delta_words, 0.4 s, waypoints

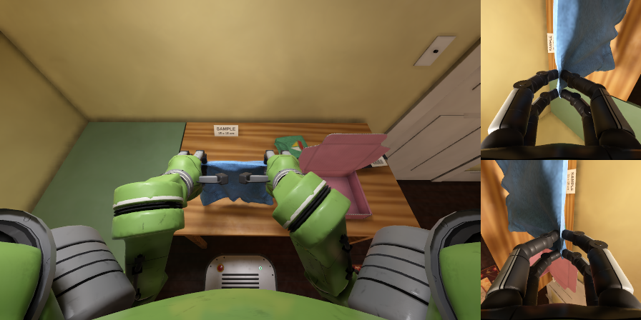R 88 410 247, 0 72 69, 0 -69 72, 0, tips 19 -8 146, 18 8 147, -18 8 147, -18 -7 147. L -114 409 246, 0 72 70, 0 70 -72, 0, tips 18 6 147, 18 -10 147, -18 -9 148, -18 7 147. Base. Head 0 57. Camera 795, 0 84 54, 100 0 0

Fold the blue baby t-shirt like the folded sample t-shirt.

R right 0t500529482i500460471m500459470r500540470 L tipaway 0t500470481i500542470m500544468r500459470 B500500500 E500500
